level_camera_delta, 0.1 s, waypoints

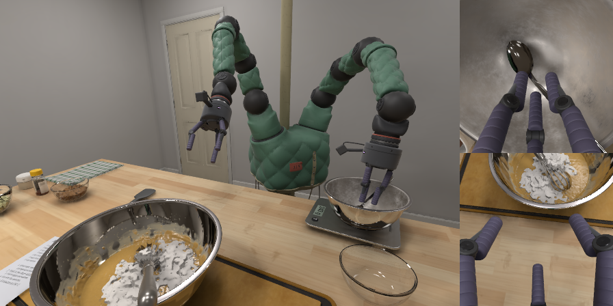R -69 176 590, -22 68 -70, -95 -32 -2, 80. L 355 319 567, -22 97 -10, 9 12 99, 24. Camera 1311, -1 29 96, 100 5 0

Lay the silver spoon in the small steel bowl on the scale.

R500500500 L500500500500500500505
